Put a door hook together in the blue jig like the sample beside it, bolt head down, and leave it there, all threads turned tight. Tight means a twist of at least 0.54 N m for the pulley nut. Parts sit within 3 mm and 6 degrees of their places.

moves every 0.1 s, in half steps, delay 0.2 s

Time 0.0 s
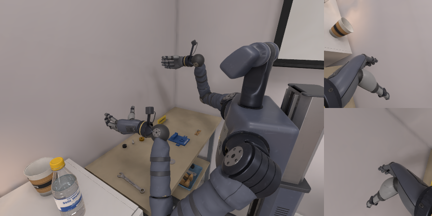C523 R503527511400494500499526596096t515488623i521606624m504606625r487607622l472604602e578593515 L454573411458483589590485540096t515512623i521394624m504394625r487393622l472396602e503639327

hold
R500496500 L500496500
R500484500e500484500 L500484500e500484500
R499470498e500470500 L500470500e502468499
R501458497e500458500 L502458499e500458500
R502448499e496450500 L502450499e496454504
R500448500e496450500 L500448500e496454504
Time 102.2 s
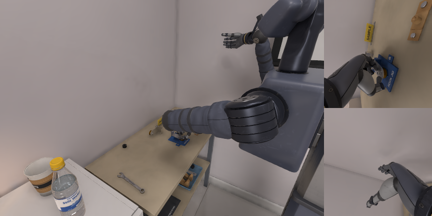C523 R600497524413494550546526585096t515488623i521606624m504606625r487607622l472604602e667563491 L530643465453584473554503416009t517470606i518436608m507456574r490460566l479461560e512579401

L500500500503504501500i501506500e497514490
L500500500501508502500t500502499i500501498e493508490
L499500498500514500500t501499498i501503497m500500498r500499498l500500498
L500500500500536500500t501498498m500500497r500500497l500500497
L500500500500564500500t500496499m500500497
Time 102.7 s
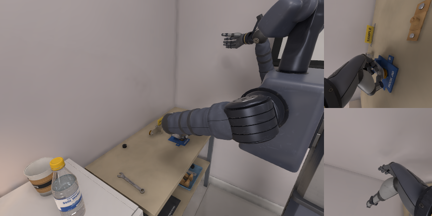C523 R600497524413494550546526585096t515488623i521606624m504606625r487607622l472604602e667564491 L530643465451584475551504414003t517467607i518442609m507456574r490460566l479461560e511581399

L500500500500588500500i500504499m500500497r500500497l501500497e421456450
L500500500499604498500m500500497r500500497
L500500500499608498500m500500497r500500497l501499498
L502500499499604498500m500500497r499499497l500499498
L502500499499600498500
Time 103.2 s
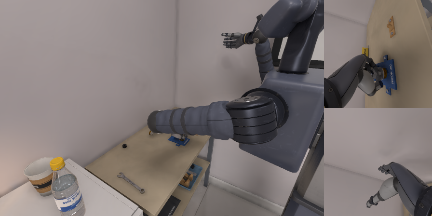C523 R600497524413494549546526585096t515488623i521606624m504606625r487607622l472604602e667564491 L530643467446584509488503401002t518466606i518443608m507456570r491460561l479461555e495573389

L503500501501596497500m500500497l500499498
L501500502501594497500
L501500502499594498500r500499499l500499499
Re500502500 L501498502499592498500e531448552
L501498502499582498500e526494538
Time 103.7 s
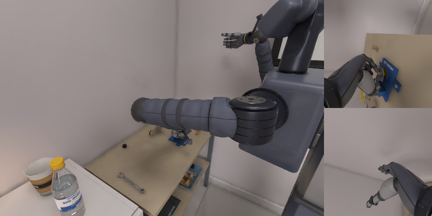C523 R600497524413494550546526585096t515488623i521606624m504606625r487607622l472604602e667564491 L531643468475584549413503450002t517466606i518443608m507456565r490459558l479459553e485555382

L501502497497566499500e522516525
L501502497497542499500t501496499i501505498r500499499
hold
L501504497
hold
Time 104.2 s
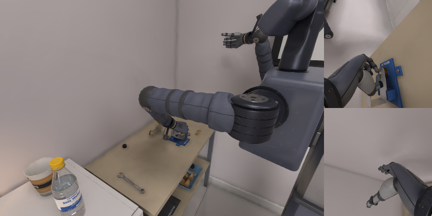C523 R600497524413494550546526585096t515488623i521606624m504606625r487607622l472604602e668563491 L533643468511584553401504515001t517466606i518443608m507456565r490458557l478459552e491550391

hold
L500504500500486500500t501497499
L502504499500468500500t500499499i500502499e481508476
L500504500500440500500t500501500i500499500
L501502502502414499500t501502500i500498500
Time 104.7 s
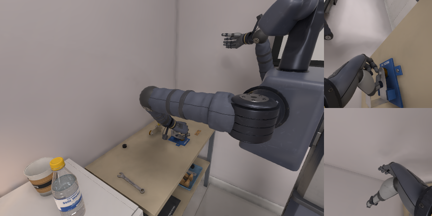C523 R600497524413494550546526585096t515488623i521606624m504606625r487607622l472604602e668563491 L532643468510584553401503513001t517466606i519443608m507456565r490458557l478459552e491550391

L501502502502402499500t501504501i500497500
L500502500500398500500t501505501i500496500
L499500498500398500500t500505500i499494500m500500503r500501502l500501502e504554496
L499498498500398500500t500504500i499494500m500500506l500502503
L496498497500396500500i499497500m500500506r500501506l501502503e539566532
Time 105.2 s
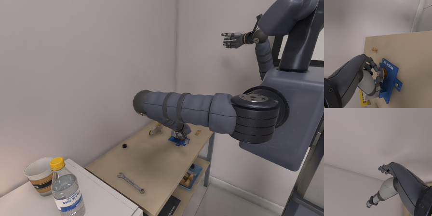C523 R600497524413494550546526585096t515488623i521606624m504606625r487607622l472604602e668563491 L531643468471584546419503442007t517470607i518440608m507456565r490458557l478459552e487552384

L499500498503390501500t501499500m499500505r500501505l501502503
L501500497501386502500t501497500i500501500m499500504r500500504l501501503e579564563
L503498496500390500500r500500502
L503498496501406502500t500499500i500502499r500500502l500499503
L502498495499434503500i500501500r500500502l500500501e561544527
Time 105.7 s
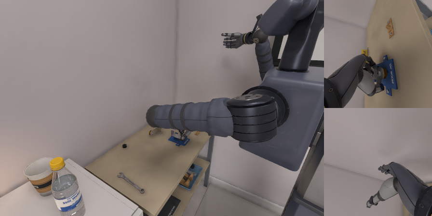C523 R600497524413494550546526585096t515488623i521606624m504606625r487607622l472604602e668563491 L529643467447584507493504400012t517473606i517435608m506456572r490459563l479462556e499570394

L500498496499462503500l500500501
L498500496500482500500e517518503
hold
hold
Lt500498500i500503499
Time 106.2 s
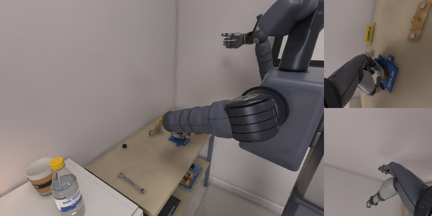C523 R600497524413494550546526585096t515488623i521606624m504606625r487607622l472604602e667563491 L530643465453584473553503416010t517471606i517435608m506456574r490459566l479461559e512580400

L500500500501502502500t501495500i501506499e501512493
Le502516490
L501500497500504500500t500497500i501505500
L500500500500508500500t500499500i501505500
L500500500500516500500t500502500i500501500
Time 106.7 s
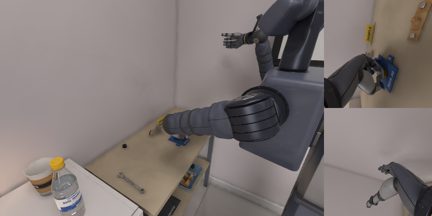C523 R600497524413494550546526585096t515488623i521606624m504606625r487607622l472604602e668563491 L530643465452584474553504415004t518467606i518440608m506456574r490459566l479461559e512582399

L500500500500540500500t500500498i500502498m500500499r500500499l500499499
L500500500500566500500t500498498i500502498m500500497r500500497l501500497
L500500500500590500500t500497498i500504498l501500497
L500500500499606498500m500500497r500500497l501500497
L500500500499608498500t500497500m500500497r500500497
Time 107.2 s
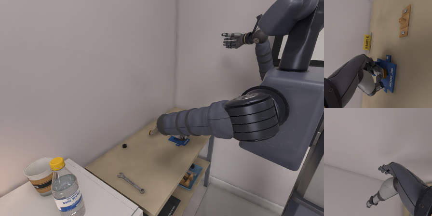C523 R600497525413494550546526585096t515488623i521606624m504606625r487607622l472604602e668563491 L530643466446584489525504403003t518467605i518442607m506456573r490459564l479461558e504579394

L502500499499606498500m500500497l500500498
L502500499499600498500t500498499m500500497r500500497l500499498
L501500502501596497500m500500497
L501500502501594497500
L501498502499594498500m500499498r499499498l500499499
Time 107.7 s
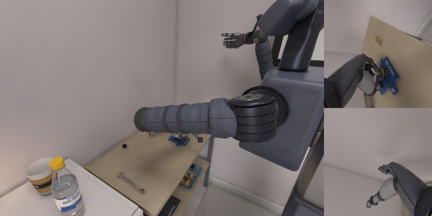C523 R600497524413494550546526585096t515488623i521606624m504606625r487607622l472604602e668563491 L531643467460584538434503425002t518466606i518442608m506456568r490459560l479461554e486564379

Re500498500 L502496504499594498500e532448555
L503498501499582498500e526496534
L500504496496564500500t500497499i501504499r500499499e521520523
L500504496497538499500
Lr500499500
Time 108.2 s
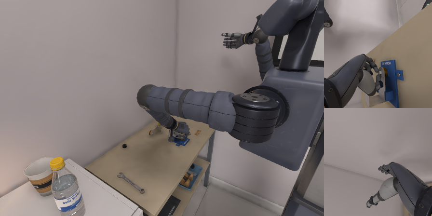C523 R600497525413494550546526585096t515488623i521606624m504606625r487607622l472604602e668563490 L532643469503583555400503501002t518466606i519443607m506455565r490459558l478459552e490548389

L502502499500502500500
hold
Li500503498
L500504500500488500500t500499499i500501499e491506487
L500504500500472500500t500501500i500499500
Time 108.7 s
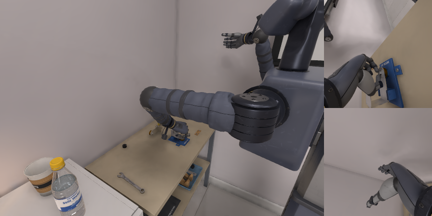C523 R600497524413494550546526585096t515488623i521606624m504606625r487607622l472604602e668563490 L533643468513584553402503518002t517466606i519443608m506455565r490458558l478459552e492550391

L503504501500448500500t500502500i500498500
L502502504502422499500t500504502i500497501
L501498502502408499500t501505501i500496500
L500498500502406499500t500505500i499495500m500501504r500501502l500501502
L500500500500406500500t500503500m500501506r500501505l501502503
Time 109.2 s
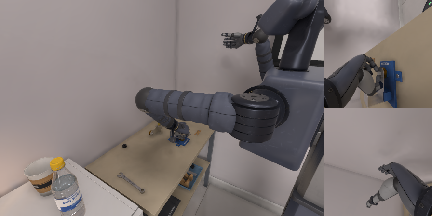C523 R600497524413494550546526585096t515488623i521606624m504606625r487607622l472604602e668563490 L532643468492584554402503481005t517468606i518441608m506455565r490458558l478459552e488550386

L499500498500406500500t500499500m500500506l500501505e515548512
L499498498500406500500m500500505r500500503
L500498500502406499500r500500502l500500503
L500500500501406502500r500500502
L499500498501406502500m500500501r500500502
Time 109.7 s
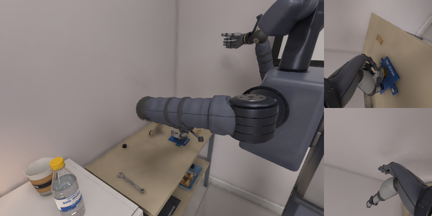C523 R600497524413494550546526585096t515488623i521606624m504606625r487607622l472604602e668563491 L530643467454584528452503413010t517471607i518435608m506456572r490459563l478461557e489560386

L502500499501406502500m500500501l501500501
L502500499500408500500r500501501e579546550
L504498498500428500500r500501501e567538535
L504498498501452502500e548538516
L501500497499474503500
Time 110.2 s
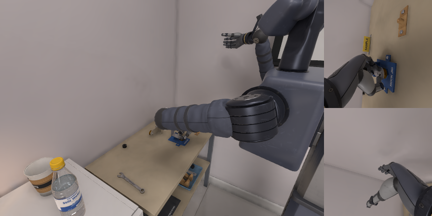C523 R600497524413494550547526585096t515488623i521606624m504606625r487607622l472604602e668563491 L529643465449584483535503406009t517470606i518435608m506457574r490459565l479461559e506575398

hold
L500500500500498500500
hold
Lt500498500i500503500
Lt500495500i500505500e499508494
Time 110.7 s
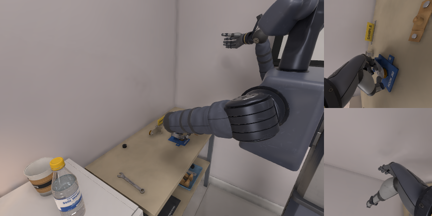C523 R600497524413494550546526585096t515488623i521606624m504606625r487607622l472604602e668563491 L530643465453584472556503417009t517470607i518435608m506457574r490460566l479461560e513580400

L500500500500502500500i501505500
Li501505500e500514491
L498500501500504500500i501505500
L499500498500508500500t501503499i500501499
L499500498500512500500t501500498i500502498m500500499r500500499l500500499
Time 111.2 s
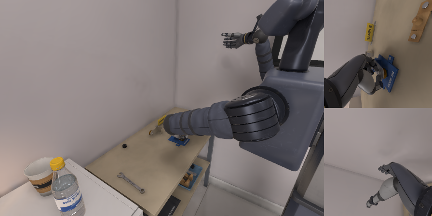C523 R600497524413494550546526585096t515488623i521606624m504606625r487607622l472604602e668563491 L530643465453584472555503417003t517466607i518441608m506457574r490460566l479461560e513582399

L500500500500534500500t500498498i500503498m500500497r500500497l500500497
L500500500500560500500
L500500500500578500500t500497499i501504498m500500497r500500497l501500497
L500500500501588497500m500500497r500500497
L500500500499594498500i501505498m500500497l501499498e424448442
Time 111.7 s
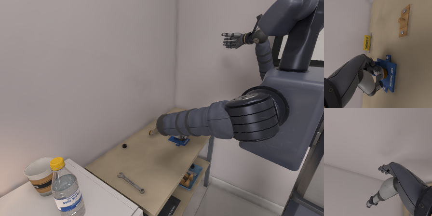C523 R600497525413494550546526585096t515488623i521606624m504606625r487607622l472604602e668563491 L530643465447584485531503405002t518466605i518442608m506456571r490460563l479461557e506580395

L500500500500594500500t500497499m500500497r500500497l500500498
L502500499499594498500e447438457
L502500499499594498500m500500497r500499498l500499498
L501502502501594497500
L501502502501594497500
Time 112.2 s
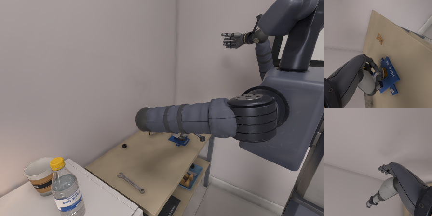C523 R600497524413494550546526585096t515488623i521606624m504606625r487607622l472604602e668563490 L530643467457584534440503420002t517466606i519443608m506456567r490460559l479461554e488567381

L501500502499594498500m500499499r499499499l500499499e520422548
L501498502499592498500
L502500499497580499500
L502500499497564499500e526514534
L501500497497538499500
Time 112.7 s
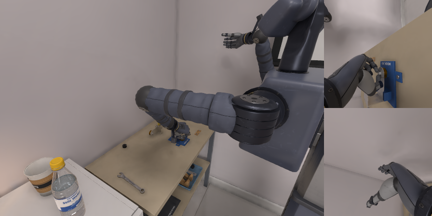C523 R600497524413494550547526584096t515488623i521606624m504606625r487607622l472604602e668563491 L532643468499583555400503494002t518466606i519443608m506455564r490458557l478459552e488549387

L499500498498514501500
hold
hold
L500502500499486498500i501503499r500499500e490504485
L500502500499468498500t500499499i500501499
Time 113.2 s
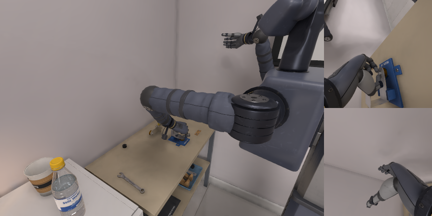C523 R600497524413494550546526585096t515488623i521606624m504606625r487607622l472604602e668563491 L533643468512584553402503518002t518466606i519443608m506455564r490458557l478459552e492550392

L501502502502442499500t500501500i500499500r500501500
L501500502503420501500t501502500i500498500r500501500
L500500500500410500500t501504500i500497500
L500500500500408500500t500505500i499496500
L499500498501406502500t500505501i499495500m500501504r500500502l500501502
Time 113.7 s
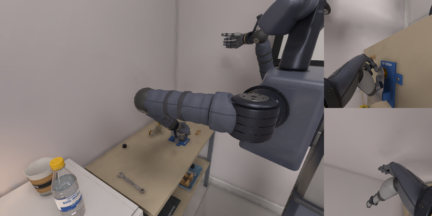C523 R600497524413493550546526585096t515488623i521606624m504606625r487607622l472604602e668563490 L532643468491584554403504477004t517467606i519442608m506455564r490459558l478459552e487550386

L496498497501406502500t500502500m500500506l500501503e514560506
L499498498500408500500t500499500m500500506r500501506l500501503e531560527
L500500500500408500500m500500505e546556542
L500500500501406502500m500501504r500501504l500500502
L500498500501406502500m500500502r500500502e568552555
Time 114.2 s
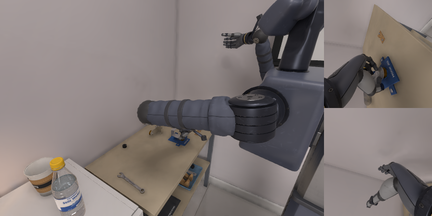C523 R600497524413494550546526585096t515488623i521606624m504606625r487607622l472604602e668563490 L530643467453584527454503411011t517472606i518436608m506456570r490459561l478460555e489562385

L500498500501406502500m500500502r500500502l500500502
L501498502501410502500m500500501
L504500498499432503500l501500502
L504500498498458501500e545534513
L501500497500480500500
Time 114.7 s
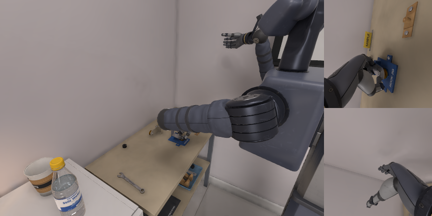C523 R600497524413494550547526585096t515488623i521606624m504606625r487607622l472604602e668563491 L529643465450584479544503410010t517471606i518435608m506457574r490460566l478460558e507576398

Ll500501501
L500500500501498502500
hold
hold
L500500500500502500500t500496500i500504500
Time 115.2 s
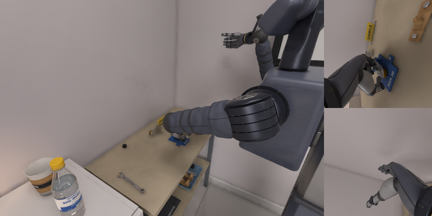C523 R600497524413494550546526585096t515488623i521606624m504606625r487607622l472604602e668563490 L530643464453584472556503417010t517471606i518435608m506457574r490460566l478461559e513580400

Lt500495500i500505500e499512494
L498500501500502500500i500505500
L498500501500504500500i500505500e497514490
L500498500500508500500i501505500
L499500498500516500500t500503500i500501500
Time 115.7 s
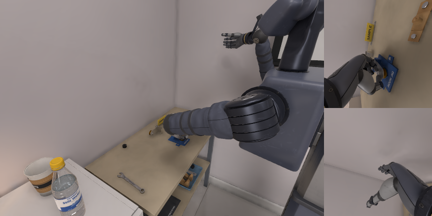C523 R600497524413494550546526585096t515488623i521606624m504606625r487607622l472604602e668563491 L530643465453584473555504416003t517466606i518440608m506457574r490460566l478461559e513582399

L500500500500540500500t501500499i501502498m500500499r500500499l501500499
L500500500500564500500t501497498i501503497m500500497r500500497l501500497
L500500500500576500500t500497499e431466457
L500500500499580498500t500497499i500504499m500500497r500500497l501500497
L500500500499582498500m500500497r500500497e434454450
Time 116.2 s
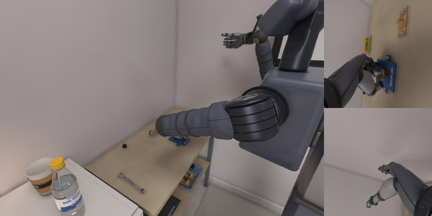C523 R600497524413494550546526585096t515488623i521606624m504606625r487607622l472604602e668563491 L530643466446584491521503402002t518467606i519442607m506457572r490460564l479461557e505581394

L500500500500582500500t500497499m500500497l500500498
L500502500499580498500m500500497r500500497l500500498e450448458
L500502500499582498500m500500497r500499498l500499498
L500502500501582497500e473434487
L500502500501578497500i501504498m500499498r500499499l500499499
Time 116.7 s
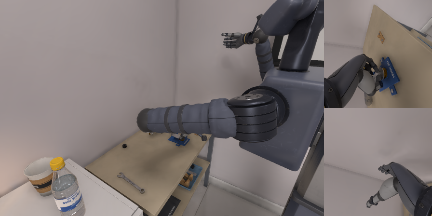C523 R600497524413493550546526585096t515488623i521606624m504606625r487607622l472604602e668563490 L530643467455584531447503415002t518466606i518443608m506456567r490460560l479461554e489568382

L498502501499566498500
L499502503497552499500
L499502503498536501500r500499499l500499499
L499502503500524500500
L499502503499512498500
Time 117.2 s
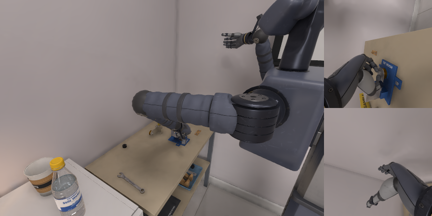C523 R600497524413494550546526585096t515488623i521606624m504606625r487607622l472604602e668563490 L531643468481584551408503461002t518466606i518442609m506455565r490459558l478459553e486552383

L499502503499504498500
L499502503500502500500
hold
hold
Lt500499500i500503499
